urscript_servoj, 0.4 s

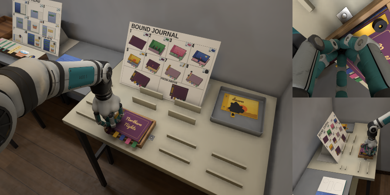R joints -39 37 87 0 55 108, 530 374 51, 0 -1 -100, 35 -94 1, 13, tips 0 -14 146, 12 -9 146, 9 12 146, -8 12 147, -14 -4 146. Torso joints 579. Base. Camera 347 -121 703, 41 56 -72, 78 -62 -3
servoj([-0.6727, 0.6522, 1.5266, -0.0051, 0.9632, 1.8902])
rq_move(234)
set_thumb([0.000, -0.014, 0.146])
set_index([0.012, -0.009, 0.146])
set_middle([0.009, 0.012, 0.146])
set_ring([-0.008, 0.012, 0.147])
set_little([-0.014, -0.004, 0.146])
set_torso([0.579])
set_base([0.000, 0.000, 0.0000])

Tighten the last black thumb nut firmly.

servoj([-0.6738, 0.6520, 1.5258, -0.0069, 0.9643, 2.7348])
rq_move(255)
set_thumb([0.000, -0.009, 0.143])
set_index([0.003, -0.006, 0.141])
set_middle([0.003, 0.007, 0.142])
set_ring([-0.004, 0.003, 0.141])
set_little([-0.007, -0.002, 0.142])
set_base([0.000, 0.000, -0.0004])
